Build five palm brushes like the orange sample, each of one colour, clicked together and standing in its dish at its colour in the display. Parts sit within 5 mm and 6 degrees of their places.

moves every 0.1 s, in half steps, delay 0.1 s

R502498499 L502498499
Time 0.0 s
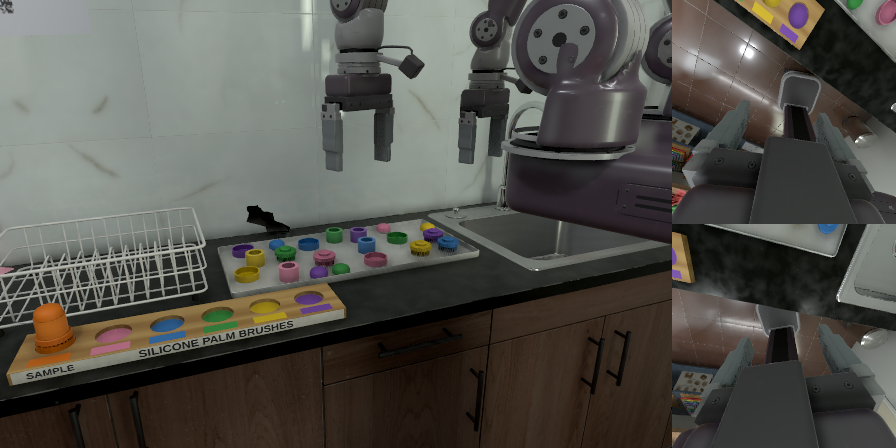C519 R571545471501600499574500567094e602428453 L508537424500600500575500566094e539424394

B502501495
B508502483
B516504466
B524505451
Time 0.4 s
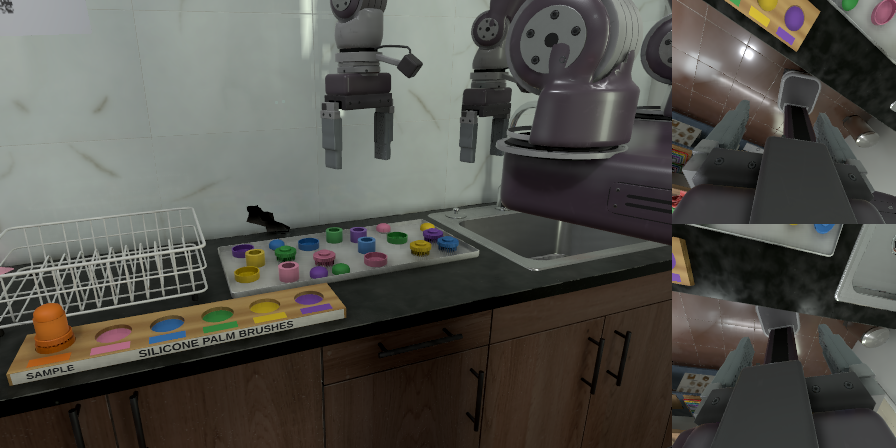C519 R572544473500600500576500564094e602428454 L508537428500600500577500563094e538424396

R496502506 L496502506 B529506441
B532506435
B532506434
B530506438
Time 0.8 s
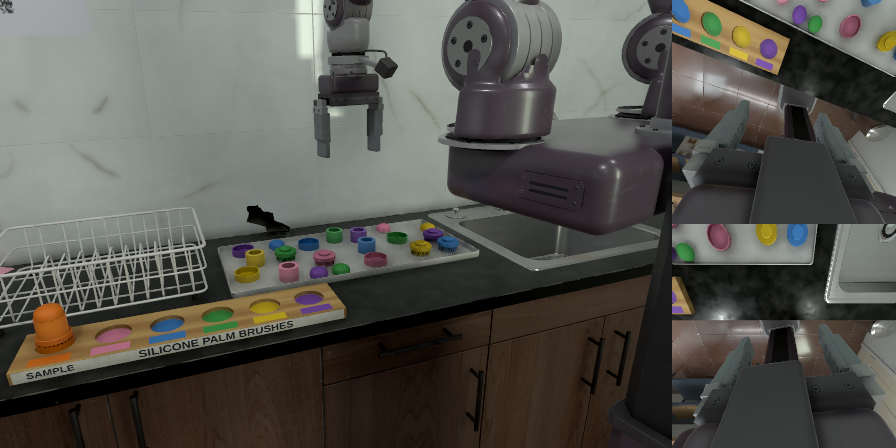C519 R576545487501600499587500549094e603428462 L505537455500600500588500548094e530424416

B526506446
B520505458
B512503474
B504501490
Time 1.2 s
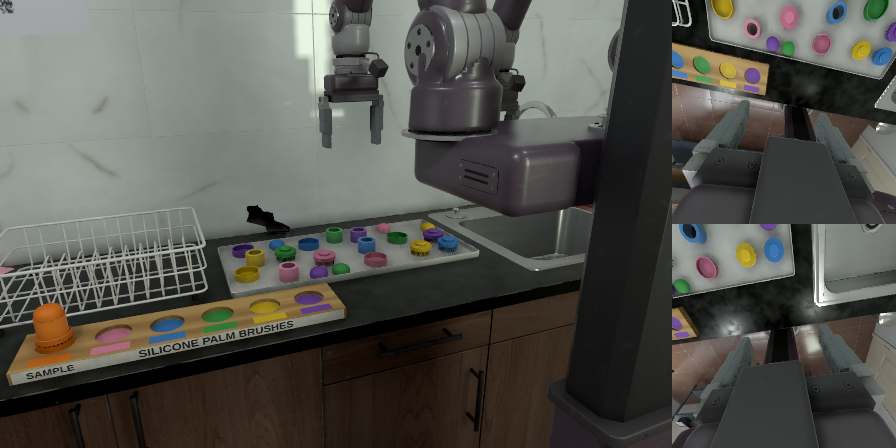C519 R583545498500600499594500535094e606427469 L508537477500600499594500534094e526424437

hold
hold
hold
hold
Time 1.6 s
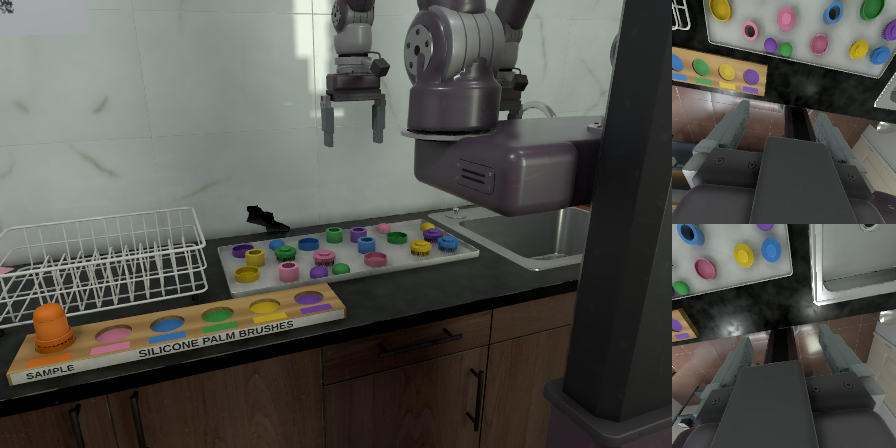C519 R584545497500600499594500535094e606427469 L508537476500600500594500534094e525424437

hold
hold
hold
hold
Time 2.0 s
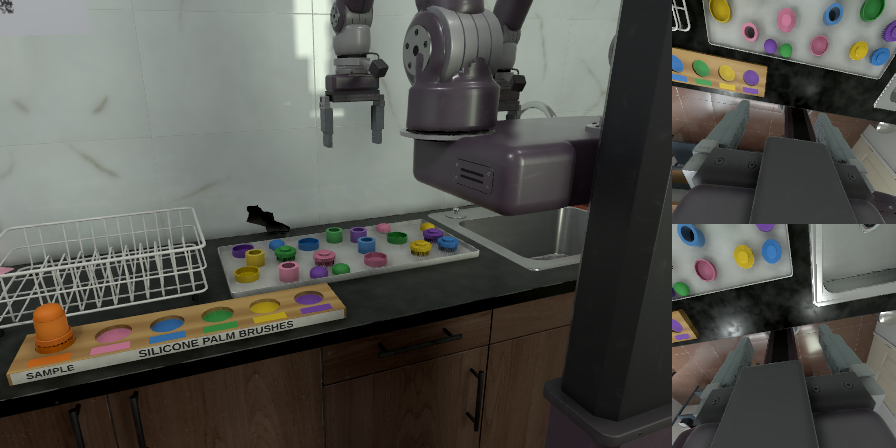C519 R583545498500600499594500535094e606428469 L508537477500600500594500534094e525424438

R518510502503496501500 L508512512500504500500
R536524511503490501500 L515528531500508500500
R558540520505486502500 L525544553503512501500
R576552524508486504500 L532558567503516501500
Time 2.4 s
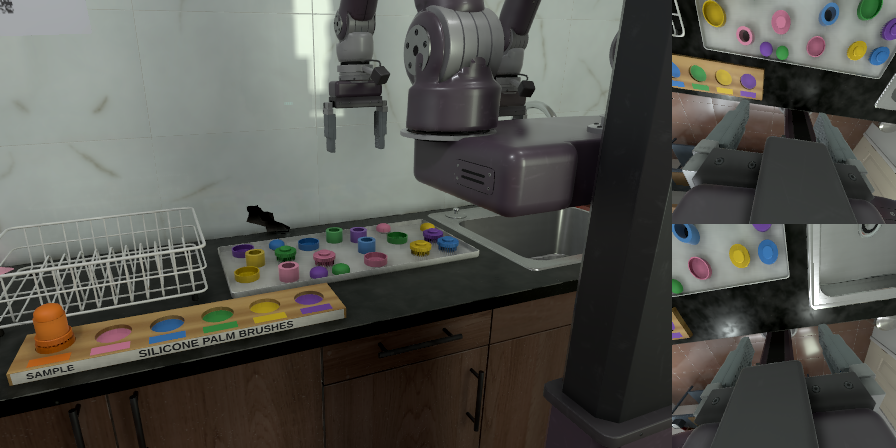C519 R588549499499600501592500540094e607429471 L510541481500600500595500530094e525426442

R581554525510504503500 L536564572503518501500
R580552523509524501500 L537566574504516501493
R577550520509532501500 L534566573504514499500
R572546519509532501500 L533564571504512499489
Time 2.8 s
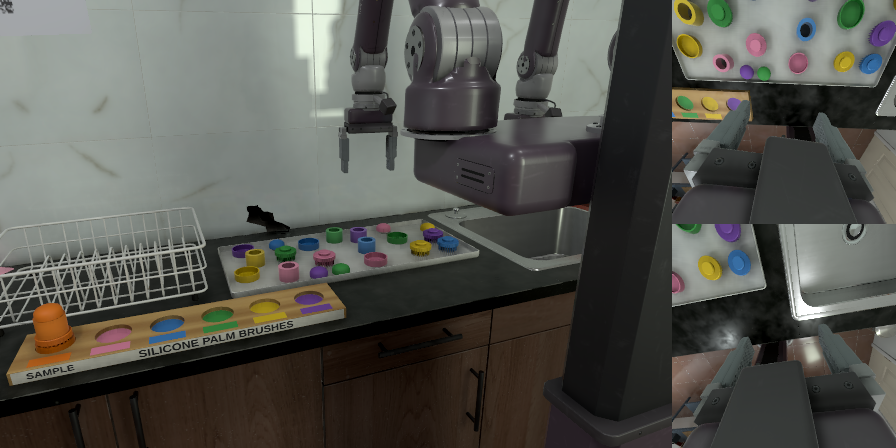C519 R605561505497600507595500532094e612435482 L518556497499600500598501518087e526437459

R558534515507526502500 L534564573504512501500
R544524512506518500500 L534566573504510501495
R527512505504510501500 L534566573504510501500
R513504500 L534564573504510499496
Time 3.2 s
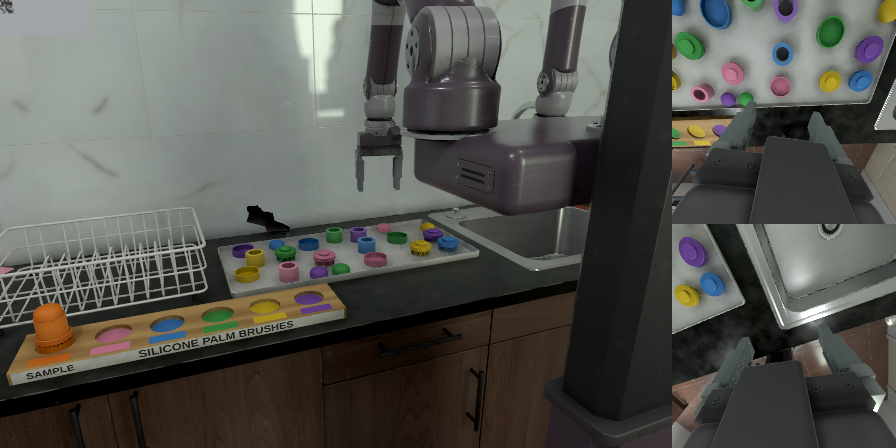C519 R617568509498599512599500516094e620442490 L526573516499600502600501508076e531457476

Re507514453 L533564571504508499500
Re504512452 L534564573504508501500
Re504512452 L533564575506506500500
R499500498e506514445 L532564572506506498500e510552516
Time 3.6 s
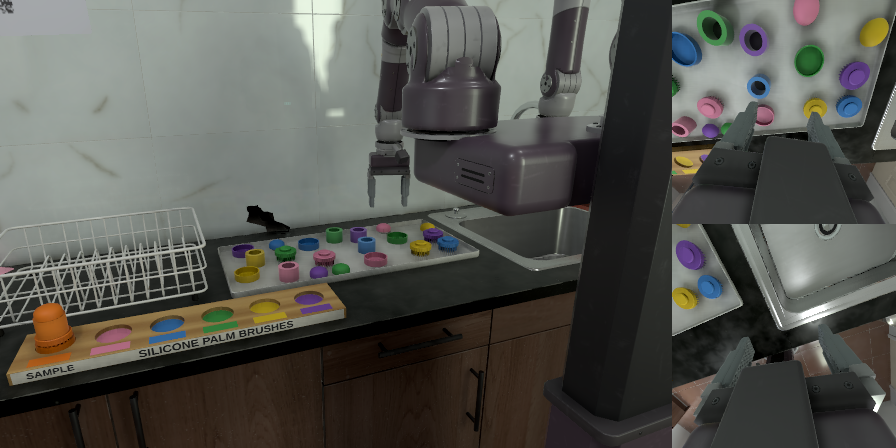C519 R617569509498599512599500515094e621442491 L534588532499600503600501503072e535476485

Re506514445 L530562566504506499500e517600524
R500498494500502500500e503506484 L525560553503504501500e516612509
Re500502500 L516546533e511582500
L507530514e503546497
